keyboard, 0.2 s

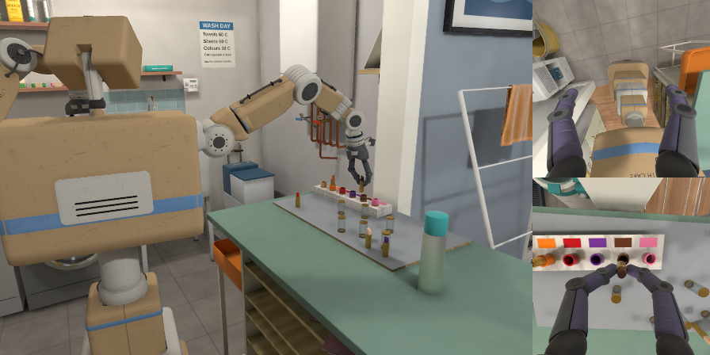R 332 385 1269, 21 97 12, 50 0 -87, 10, tips 0 -13 145, 0 13 146. L -609 216 1229, 0 100 0, 93 0 36, 126, tips 0 75 146, 0 -74 147. Base. Camera 501, -1 27 96, 100 2 0

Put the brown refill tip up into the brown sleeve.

R> d6 f4 s1 x10
